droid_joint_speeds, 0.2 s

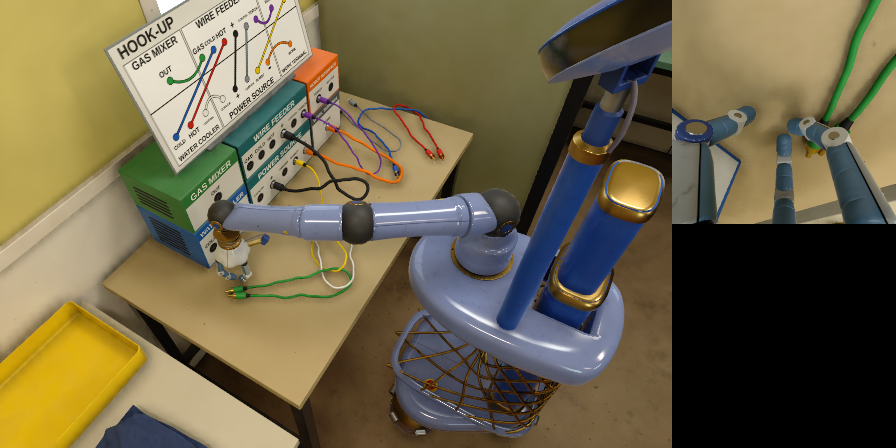R joints -48 77 -56 42 -124 -75 79, 623 339 822, 6 2 -100, -41 91 0, 29, tips 0 -43 147, 11 6 147, -10 6 147. Torso joints 500. Base. Camera -36 810 1911, 36 -53 -76, -85 -52 -4

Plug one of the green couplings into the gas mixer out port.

[-0.11, -0.20, -0.04, 0.21, -0.01, 0.01, -0.11, 0.80, 0.000, 0.000, 0.000, 0.000, 0.000, 0.000, 0.000, 0.000, 0.000, 0.000, 0.000, 0.000, 0.00]
